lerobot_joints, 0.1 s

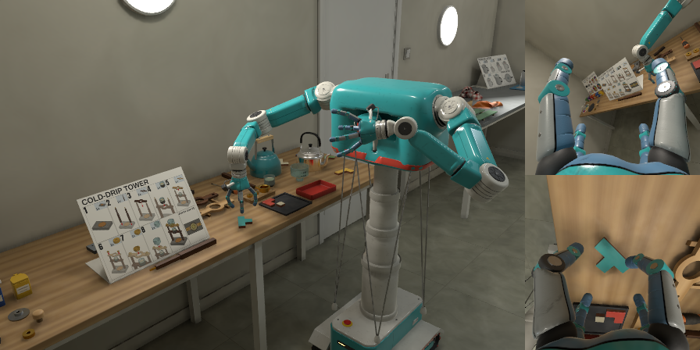R joints 47 55 -53 83 -110 82 -19, 489 -367 88, -1 -1 -100, -62 -79 2, 102, tips 0 -58 123, 32 0 123, 0 57 123, -55 0 123. L joints 41 46 -24 132 -115 43 -79, 425 61 446, 43 -89 -14, -90 -43 -1, 126, tips 0 73 123, 73 0 123, 0 -73 123, -73 0 123. Torso joints 501. Base. Camera 1603 924 864, -65 -67 -36, -71 70 -4
{"right_j1.pos": 46.5, "right_j2.pos": 55.0, "right_j3.pos": -53.4, "right_j4.pos": 83.0, "right_j5.pos": -109.9, "right_j6.pos": 82.3, "right_j7.pos": -18.9, "right_grip.pos": 81, "right_thumb_x.pos": 0.0, "right_thumb_y.pos": -57.9, "right_thumb_z.pos": 123.0, "right_index_x.pos": 31.9, "right_index_y.pos": 0.0, "right_index_z.pos": 123.4, "right_middle_x.pos": 0.0, "right_middle_y.pos": 57.3, "right_middle_z.pos": 123.5, "right_ring_x.pos": -55.2, "right_ring_y.pos": 0.0, "right_ring_z.pos": 123.3, "left_j1.pos": 40.5, "left_j2.pos": 46.3, "left_j3.pos": -23.9, "left_j4.pos": 132.0, "left_j5.pos": -114.6, "left_j6.pos": 43.0, "left_j7.pos": -79.5, "left_grip.pos": 100, "left_thumb_x.pos": 0.0, "left_thumb_y.pos": 72.7, "left_thumb_z.pos": 123.1, "left_index_x.pos": 72.8, "left_index_y.pos": 0.0, "left_index_z.pos": 123.1, "left_middle_x.pos": 0.0, "left_middle_y.pos": -72.8, "left_middle_z.pos": 123.1, "left_ring_x.pos": -72.8, "left_ring_y.pos": 0.0, "left_ring_z.pos": 123.1, "t1.pos": 501.3, "forward.pos": 0.0, "left.pos": 0.0, "turn_left.pos": 0.0}

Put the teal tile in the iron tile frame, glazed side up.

{"right_j1.pos": 46.1, "right_j2.pos": 54.4, "right_j3.pos": -53.8, "right_j4.pos": 82.1, "right_j5.pos": -110.4, "right_j6.pos": 81.4, "right_j7.pos": -19.3, "right_grip.pos": 81, "right_thumb_x.pos": 0.0, "right_thumb_y.pos": -57.0, "right_thumb_z.pos": 123.0, "right_index_x.pos": 31.2, "right_index_y.pos": 0.0, "right_index_z.pos": 123.3, "right_middle_x.pos": 0.0, "right_middle_y.pos": 57.1, "right_middle_z.pos": 123.4, "right_ring_x.pos": -55.0, "right_ring_y.pos": 0.0, "right_ring_z.pos": 123.3, "left_j1.pos": 40.5, "left_j2.pos": 46.3, "left_j3.pos": -23.9, "left_j4.pos": 132.0, "left_j5.pos": -114.6, "left_j6.pos": 43.0, "left_j7.pos": -79.5, "left_grip.pos": 100, "left_thumb_x.pos": 0.0, "left_thumb_y.pos": 72.7, "left_thumb_z.pos": 123.1, "left_index_x.pos": 72.8, "left_index_y.pos": 0.0, "left_index_z.pos": 123.1, "left_middle_x.pos": 0.0, "left_middle_y.pos": -72.8, "left_middle_z.pos": 123.1, "left_ring_x.pos": -72.8, "left_ring_y.pos": 0.0, "left_ring_z.pos": 123.1, "t1.pos": 501.3, "forward.pos": -0.3, "left.pos": 0.0, "turn_left.pos": 0.0}
